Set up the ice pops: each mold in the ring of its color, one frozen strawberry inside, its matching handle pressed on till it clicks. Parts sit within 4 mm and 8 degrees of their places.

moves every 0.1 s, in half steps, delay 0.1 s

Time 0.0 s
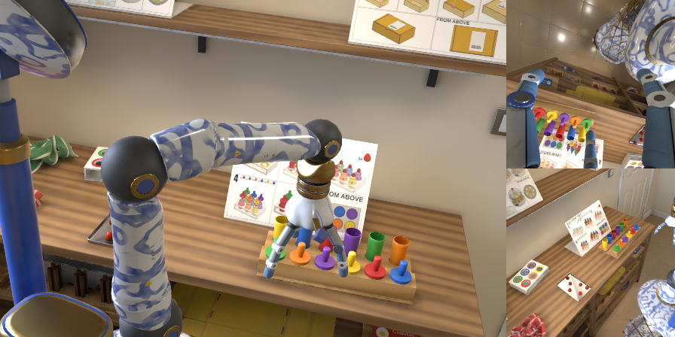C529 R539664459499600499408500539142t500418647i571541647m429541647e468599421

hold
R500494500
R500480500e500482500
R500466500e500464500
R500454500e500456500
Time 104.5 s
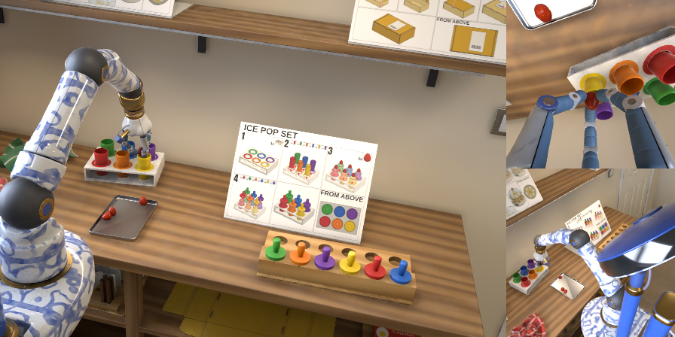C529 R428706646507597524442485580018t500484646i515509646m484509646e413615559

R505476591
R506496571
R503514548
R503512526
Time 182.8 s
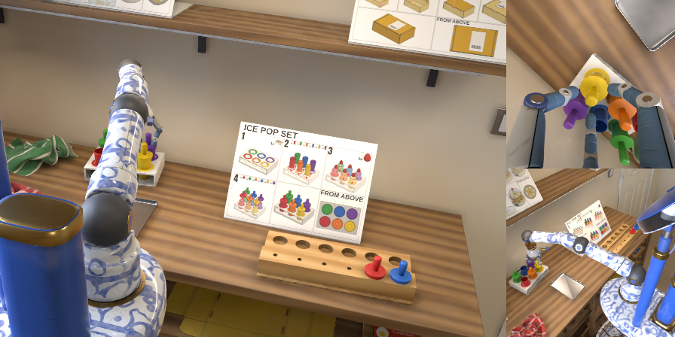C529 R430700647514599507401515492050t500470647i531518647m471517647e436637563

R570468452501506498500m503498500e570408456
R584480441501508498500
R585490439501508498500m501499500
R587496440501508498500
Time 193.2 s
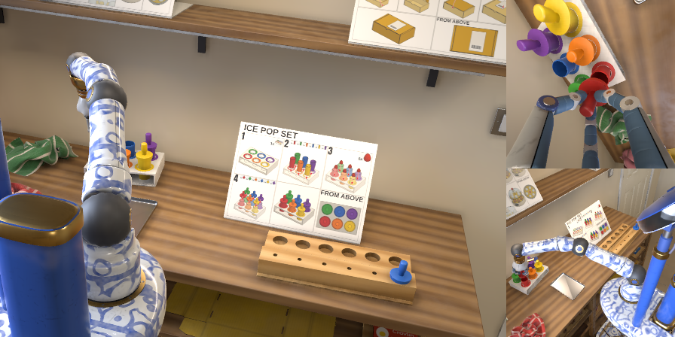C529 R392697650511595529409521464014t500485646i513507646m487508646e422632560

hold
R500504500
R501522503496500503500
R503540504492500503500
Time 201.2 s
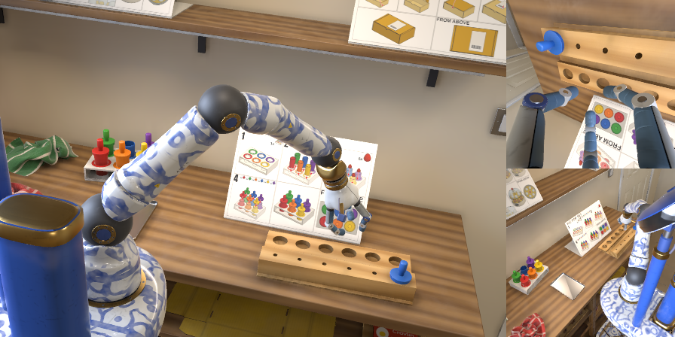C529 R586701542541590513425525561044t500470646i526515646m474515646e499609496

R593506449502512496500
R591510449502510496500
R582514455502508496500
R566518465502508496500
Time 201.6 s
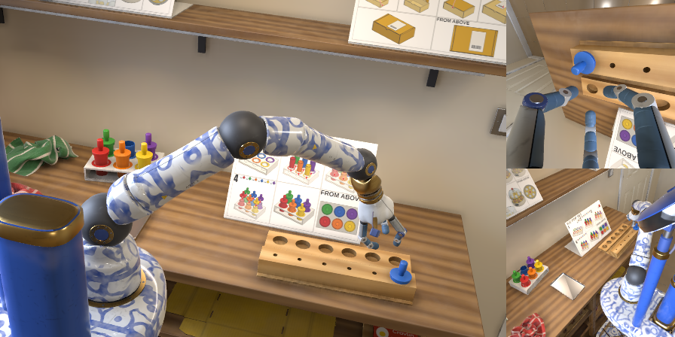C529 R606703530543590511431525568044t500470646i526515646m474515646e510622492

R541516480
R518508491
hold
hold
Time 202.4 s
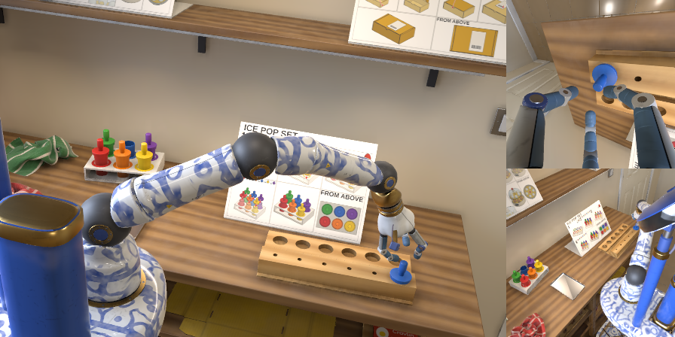C529 R614707526544589511433525570043t500471646i526515646m474515646e513628492

R502548501
R500542500t500504500i496498500m503498500
R500532500t500504500i496498500m503498500
R500522500t500504500i496498500m503499500
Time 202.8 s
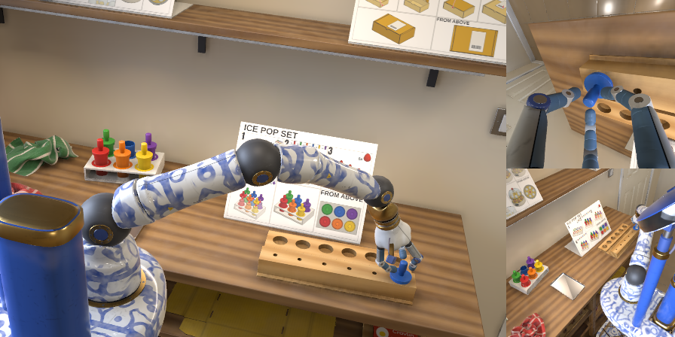C529 R614717526544589511433525570032t500477646i521512647m478512646e515632493

Rt500504500i496497500m503498500
Rt500504500i496497500m503498500
Rt500504500i496497500m503498500
Rt500504500i496498500m503498500
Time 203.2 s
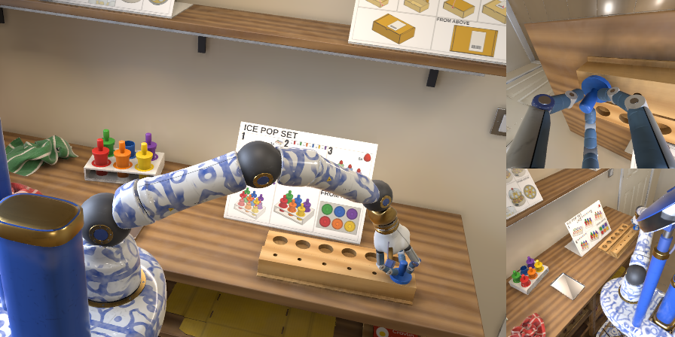C529 R614718526544589511433525570024t500481646i517509647m481510646e515632493

Rt500504500i496498500m504498500
Rt500504500i495498500
Rt500499500i499500499m500501500
Rt500505497i492495495m507496496
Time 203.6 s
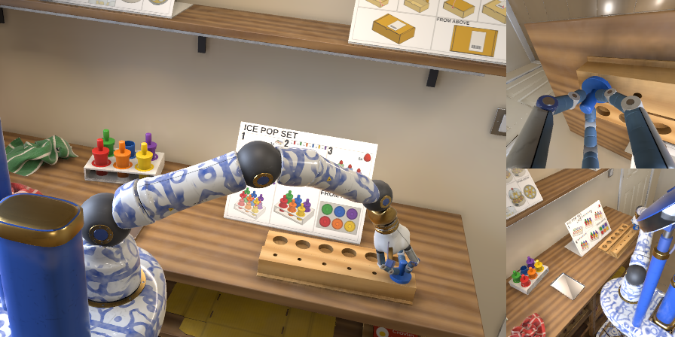C529 R614718526544589511433525570020t500483647i514508647m483509647e515632493

Rt500511494i485491491m515492492
R500496500t500516492i481488488m520489488
R500474500i482490489
R500450500m518489490
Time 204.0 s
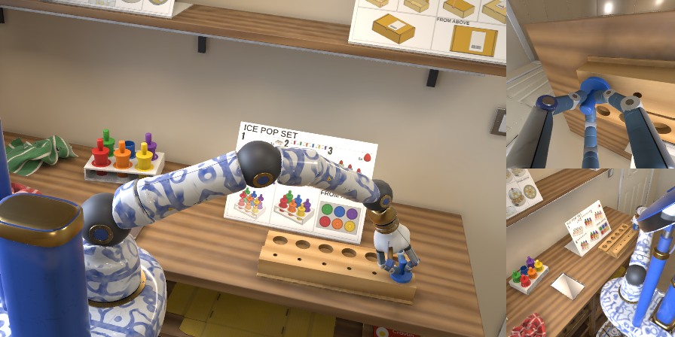C529 R614716526544589511433525570015t500485645i512507645m485509645e514631493

R500432500t500514493
R500430500
R500458500
hold
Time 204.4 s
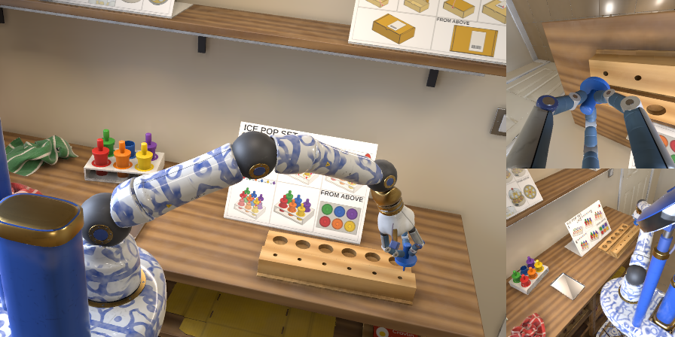C529 R614703526544589511433525570015t500485645i512507645m485509645e512626492

R500502500
hold
hold
hold
Rm517488489 B500503500
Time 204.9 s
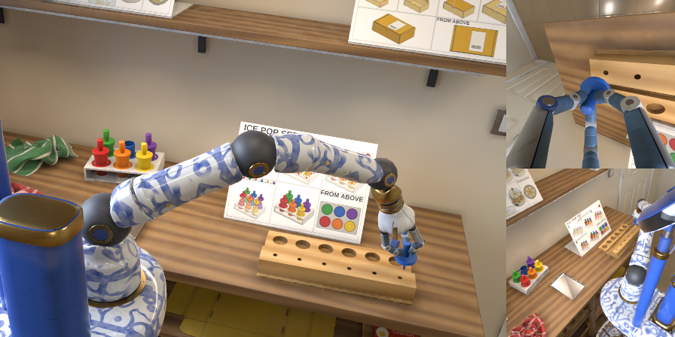C529 R614703526544589511433525570015t500485645i512507645m485509645e512626492

B500514500
B500527500
B500533500
B500531500
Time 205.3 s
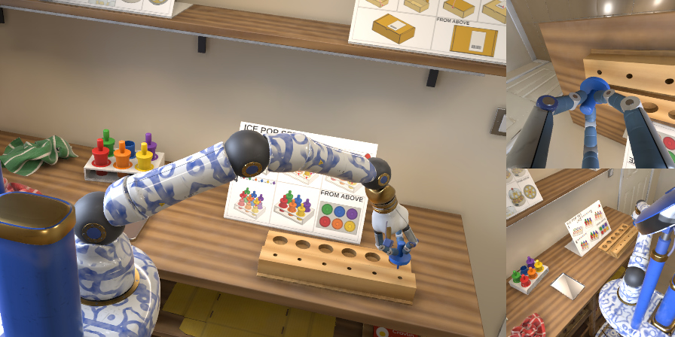C529 R606703528544589511433525570015t500485645i512507645m485508645e502626494

B500520500
hold
hold
hold
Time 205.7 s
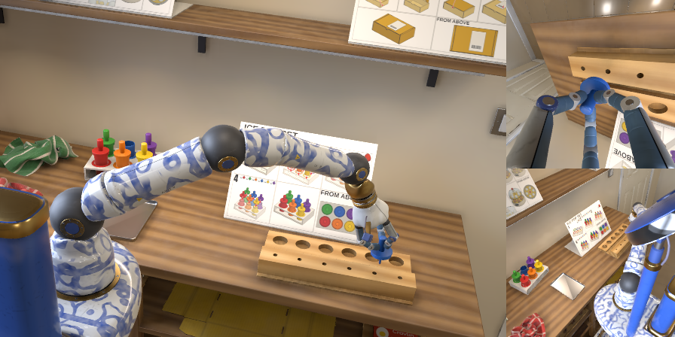C529 R599703529545589511433525570015t500485645i512507645m485508645e497626495

hold
hold
hold
hold
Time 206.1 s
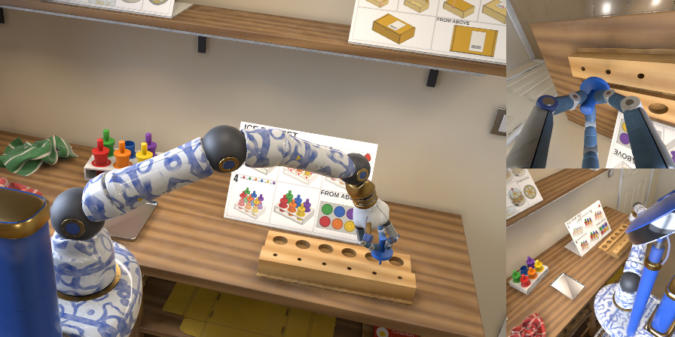C529 R599703529544589511433525570015t500485645i512507645m485508645e497626495

hold
R487480509
R470460521500498500500
R443458539500494500500i484490490m517487489
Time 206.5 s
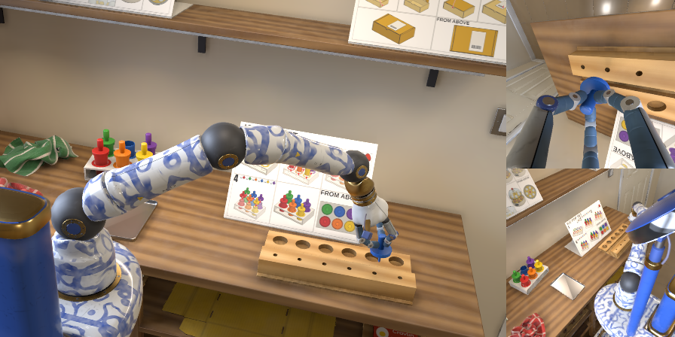C529 R596699532545589511433525569015t500485645i512507645m485508645e495622496

R425468555500492500500
R417476562499492502500
R412484562499492502500
R412490564499490502500
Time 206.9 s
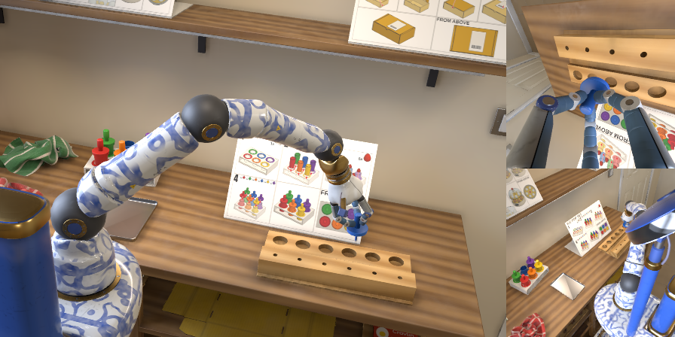C529 R579694544544589513429526565015t500485645i512507645m485508645e484609500

R412492564499490502500
R412494564501490503500
R412494562501490503500
R412494562499488502500
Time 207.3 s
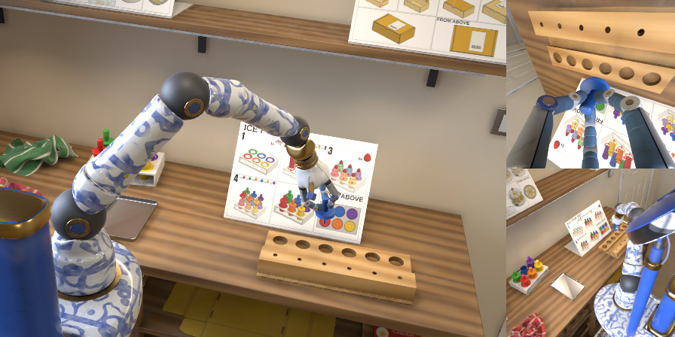C529 R559692559543589517424525560015t500485645i512507645m485508645e473600504

R412496562499488502500t500513494i486491492m515488490
R412496564499488502500t500514493i484490491m517487489
R412494562499488502500t500513494i486491492m515488490
R414494563499488502500t500510495i490493494m512491493
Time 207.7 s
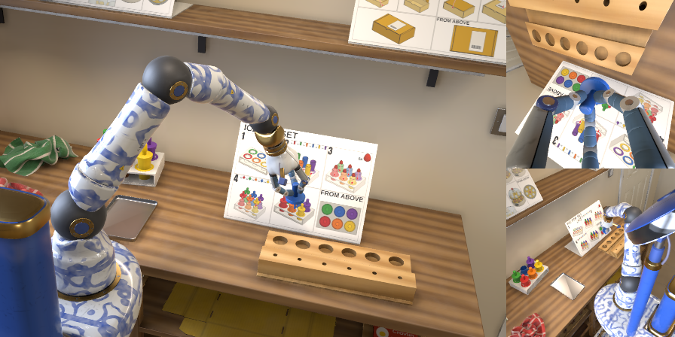C529 R540691573541589520419526552015t500485646i512507646m484508645e464596509

R412494562502488501500
R412494564502486501500i491493494
R412494562499486502500
R412496562499488502500
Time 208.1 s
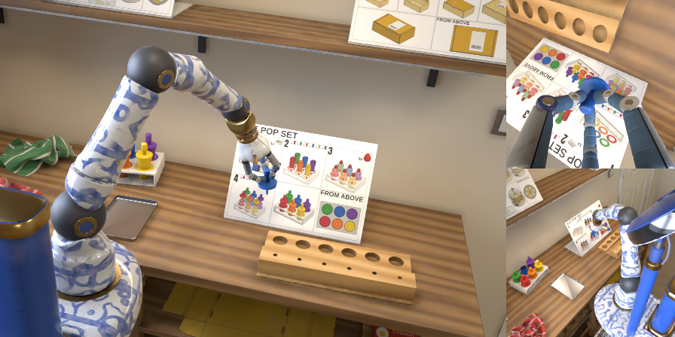C529 R520690587539589524414525544016t500484646i512507646m484508645e457593513

R414496563500488500500
R414494563500486500500t499511495
R412494562499486502500t499511495
R412494562501488503500
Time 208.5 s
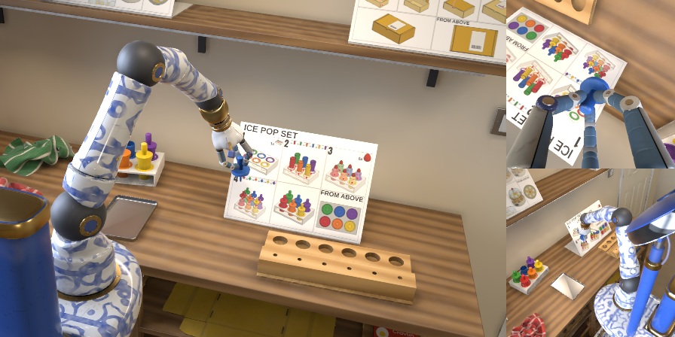C529 R499688603536589528410525534016t500484646i512507646m484508645e451593518

R412494562502486501500
R412494562500486500500
R412494562499488502500
R412496562501488503500
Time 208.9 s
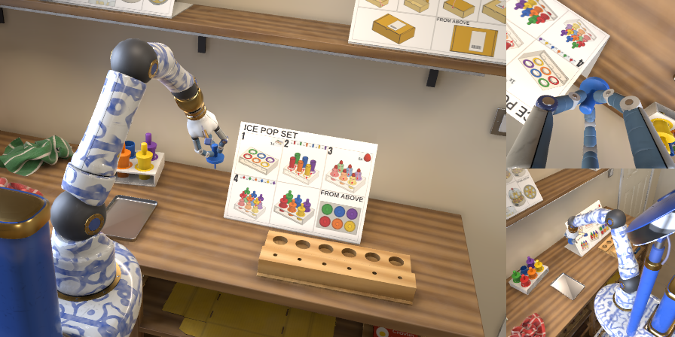C529 R482687615533589531407525526016t500484646i512507646m484508645e446594525

R414494563502486501500
R415494561500486500500
R412494562500488500500e486520538
R412494562502488501500e485524541
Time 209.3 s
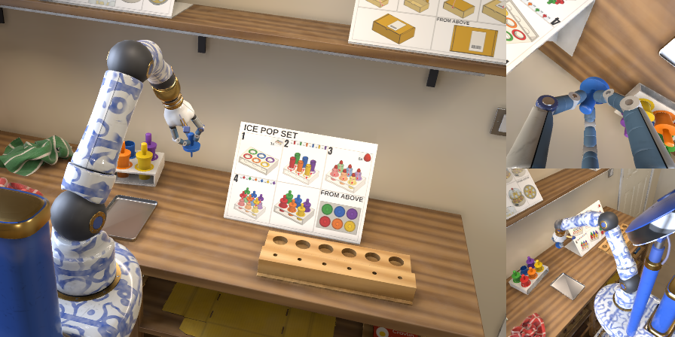C529 R463686630530589534405525517016t500484646i512507646m484508645e443598533

R412494562502488501500e479526543
R412494562502488501500t499512494i490493494m513490492e476530546
R412494562502488501500t499511495i491494495m512491493e472534549
R412496562501490498500t499511495e468540549
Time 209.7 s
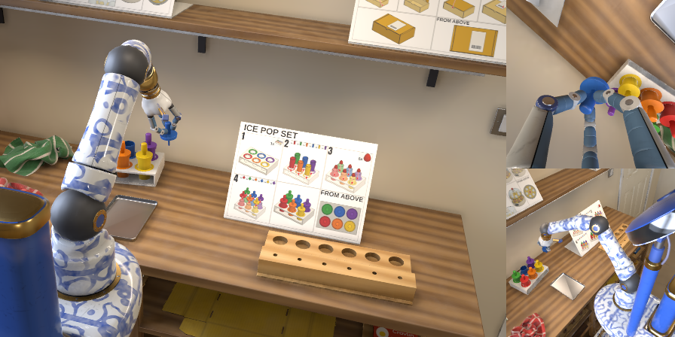C529 R443685644526589537403524509016t500484646i512507646m484508645e438605544

R413498560501490498500t499513494i489492494m514490492
R415502561502490501500t499514493i487491492m515489491
R414506563502490501500t499513493i489492493m514490491
R415518561502490501500t499514493i487491492m515488491
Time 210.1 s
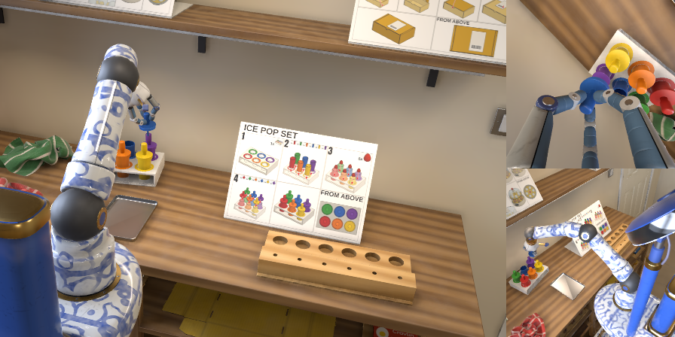C529 R424685658524589538403525502015t500484646i512507646m484508645e429617556

R422532556502492501500t499515492i485490490m517487489
R447544541503494499500t499515492
R471548524503496499500t499515492
R489530510t499515492
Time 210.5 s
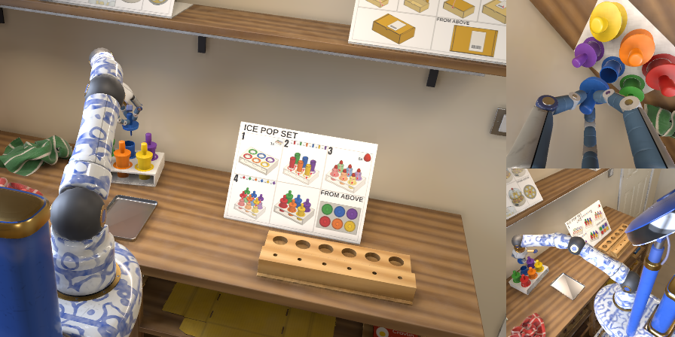C529 R411695667522589539403525497015t500484646i512506646m484507645e420632564

Rt499513493i489492493m515489491
Rt499511494i492494495m512491493
Rt499511495
R501504498t499511495
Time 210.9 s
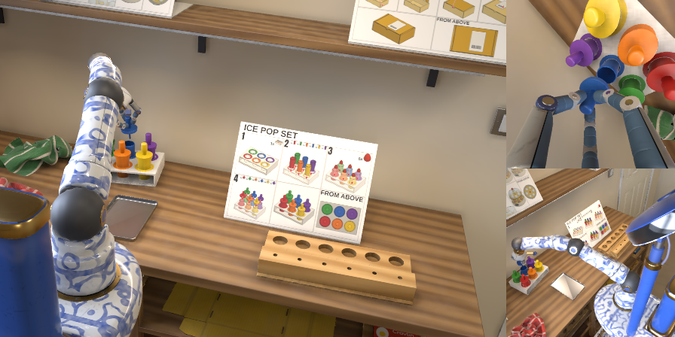C529 R411696668522589540403525497016t500484646i512507646m484508645e419632564

R500520496492500503500t499511494
R500538496486500506500
R501546498488500507500
R501542498491500505500
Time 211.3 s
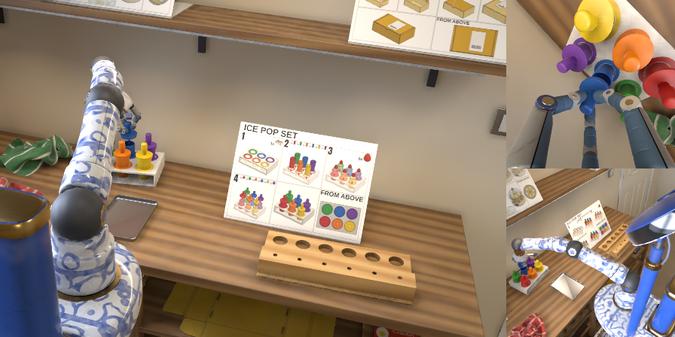C529 R411703667518593533402521495016t500484645i512506646m484508645e419639567

R500530500
R500526500
R500528500
R500530500
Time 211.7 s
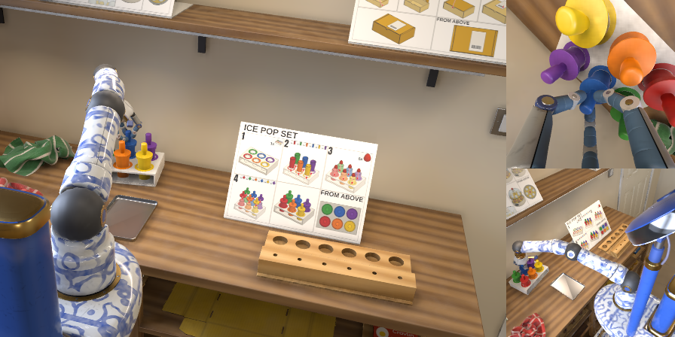C529 R411709667518593531402520495015t500484645i512506646m484507645e419642568

R500532500t499512494m513491492
R502538501t499514494i490493495m515490492
Ri485492491m518493491
R502518501t500514494i484492491m520493490
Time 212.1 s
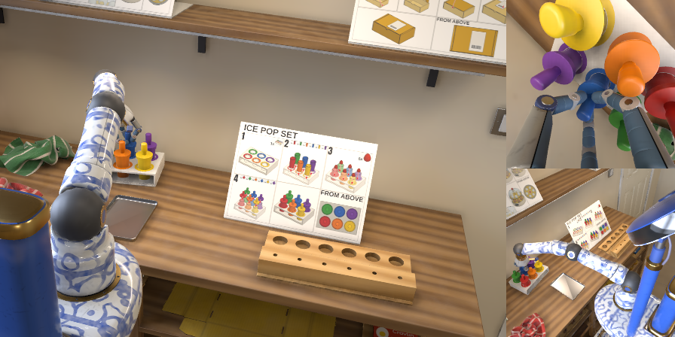C529 R411712666518593532402520495013t500485645i509503643m482505645e419643568

R502498501i486494492
R503482504
R501470503
R500466500
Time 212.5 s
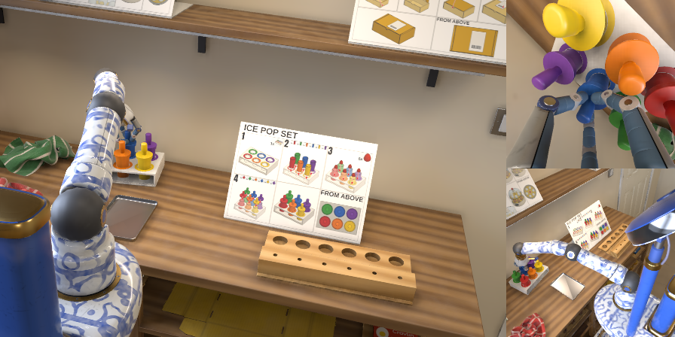C529 R411708666518593531402520495012t500487645i509504643m483506645e419642568

R502478501
Rt500511494i485492491m520491489
hold
hold
R500518500t500506497i493496496m511495495
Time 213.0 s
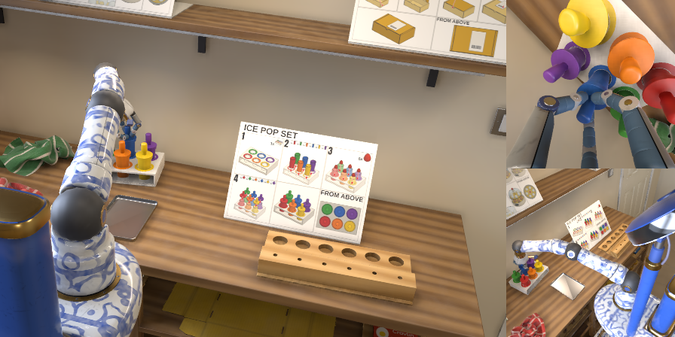C529 R411707666518593531402520495012t500487645i509504643m483506645e419642568

R501534498t500501500i499500500m501500500
R501528498t500499500i501501500m499501500
R500512500t500499500i502501500m499501500
Rt500498499i502501500m499501499
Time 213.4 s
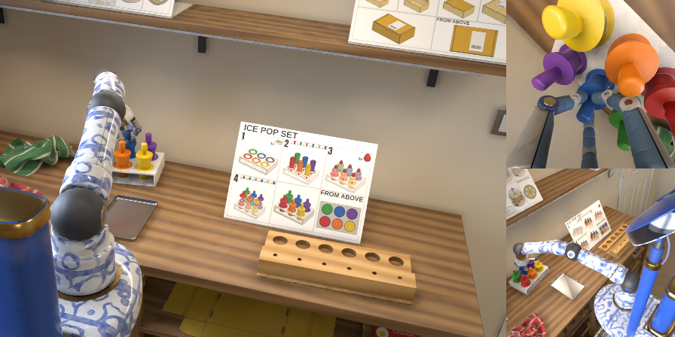C529 R411712666518593531402520495015t500485646i509505643m481507646e420642568

Rt500497499i503502500m499501499
R500498500t500489500i512507502m493506500
R500492500t500484501i521513503m489509501
R500470500t500481501i528517503m485511501
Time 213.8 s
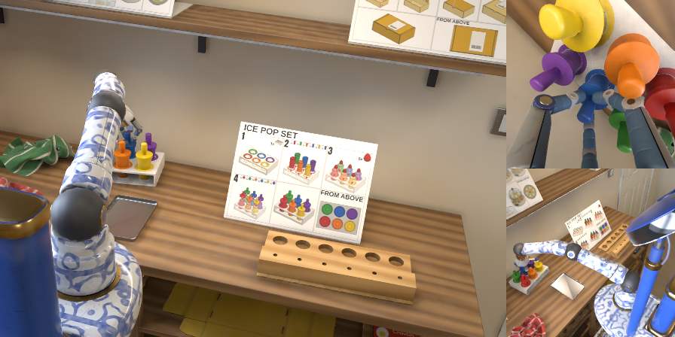C529 R411712666518593531402520495027t500478645i515508643m477511645e419642568

R501448498t500483501i531519501m486510501
R502432492i515509501m491506501
R505428480t500494500i502501500m497503500
R516440452i495497501
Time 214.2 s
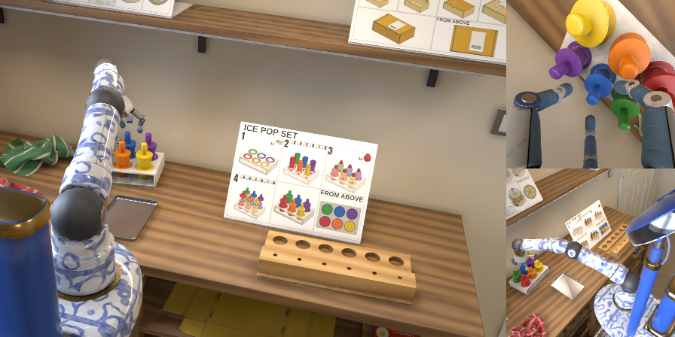C529 R411700665518593531402520495074t500459646i543525646m463521647e420635566

R525454421t500499500i495497501e554384439
R532464402
R532472396
R530476397
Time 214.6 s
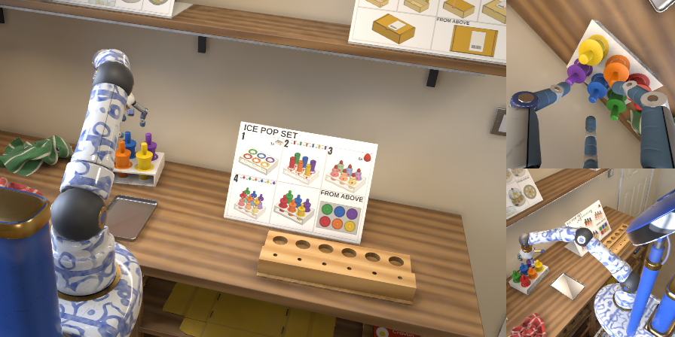C529 R418690645518593532402521495070t500457646i538522647m463522647e430610549

R531476399
R527480415
R520486434
R510494465
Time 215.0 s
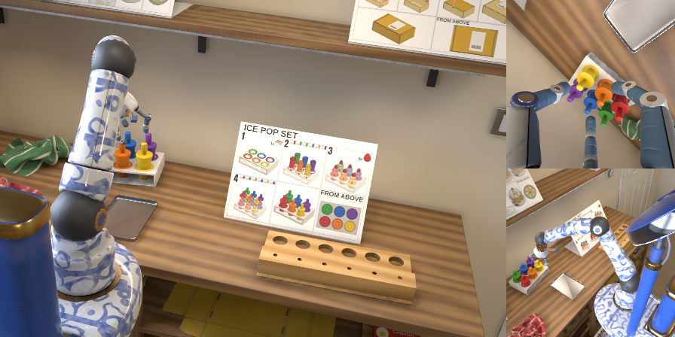C529 R423686628518593532402520495070t500457646i537522647m463522647e433596533

R503498488
R500500500498500499500
hold
hold
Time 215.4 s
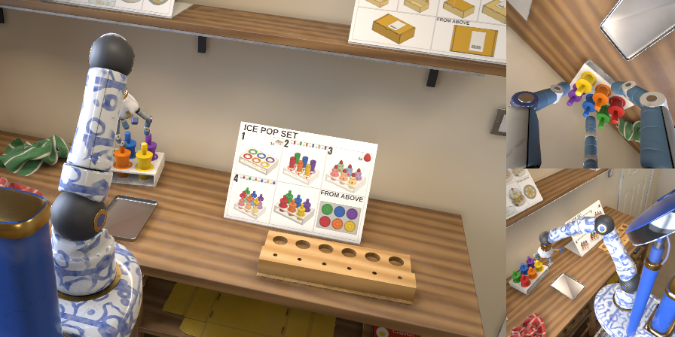C529 R424685625518593532402520495070t500457646i537522647m463522647e433596532

hold
hold
hold
hold
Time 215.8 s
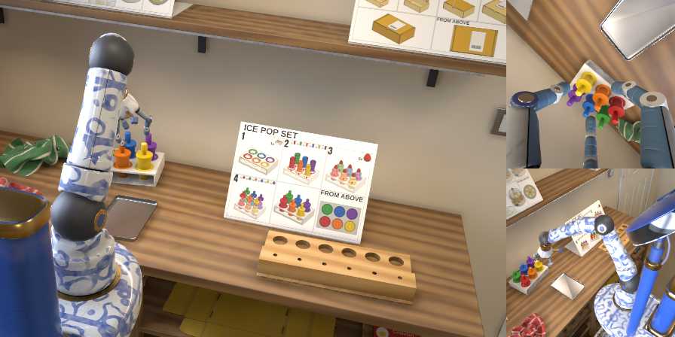C529 R424685625518593531402521495070t500457646i537522647m463522647e433596532

hold
hold
hold
hold
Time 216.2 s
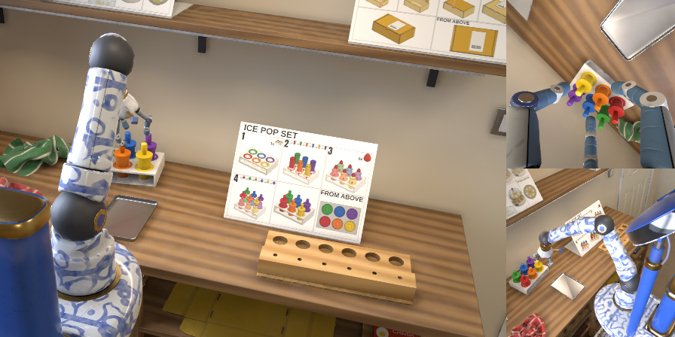C529 R424685625518593531402521495070t500457646i537522647m463522647e433596532

done
